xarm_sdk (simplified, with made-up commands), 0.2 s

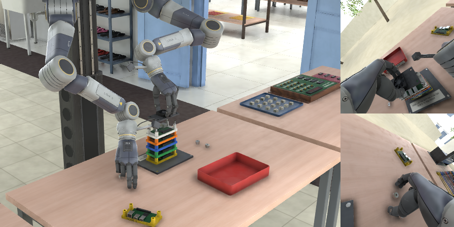R 440 -205 816, 0 1 -100, 74 -67 0, 63, tips 15 8 124, 24 86 125, 6 86 125, -10 40 66, -21 39 60. L 386 5 999, 0 0 -100, -100 -2 0, 35, tips 15 -21 124, 23 -71 125, 6 -71 125, -10 -42 59, -22 -41 53. Base. Camera 1619 -1250 1686, -64 67 -37, 72 69 1
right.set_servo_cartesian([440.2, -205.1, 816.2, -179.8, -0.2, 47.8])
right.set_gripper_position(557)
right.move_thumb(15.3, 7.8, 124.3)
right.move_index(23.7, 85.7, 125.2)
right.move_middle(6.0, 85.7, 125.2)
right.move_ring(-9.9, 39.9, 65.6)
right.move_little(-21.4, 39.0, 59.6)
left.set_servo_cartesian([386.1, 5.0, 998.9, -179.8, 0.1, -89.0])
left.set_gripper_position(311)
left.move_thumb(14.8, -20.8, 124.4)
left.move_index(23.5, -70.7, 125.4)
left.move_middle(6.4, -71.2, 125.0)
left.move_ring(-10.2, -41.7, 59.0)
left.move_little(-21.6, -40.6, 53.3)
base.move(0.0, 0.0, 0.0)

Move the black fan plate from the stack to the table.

right.set_servo_cartesian([440.2, -204.6, 836.5, -179.7, -0.2, 50.3])
right.set_gripper_position(556)
right.move_thumb(15.4, 8.0, 124.4)
right.move_index(23.6, 85.6, 125.2)
right.move_middle(5.9, 85.6, 125.2)
right.move_ring(-9.9, 40.0, 65.9)
right.move_little(-20.8, 39.1, 59.6)
left.set_servo_cartesian([402.2, 26.4, 1009.4, -179.9, 0.0, -89.0])
left.set_gripper_position(178)
left.move_thumb(16.8, -39.8, 120.4)
left.move_index(22.5, -59.7, 123.4)
left.move_middle(6.4, -63.2, 123.0)
left.move_ring(-10.2, -42.7, 57.0)
left.move_little(-21.6, -41.6, 52.3)
base.move(0.1, -0.1, 0.0)
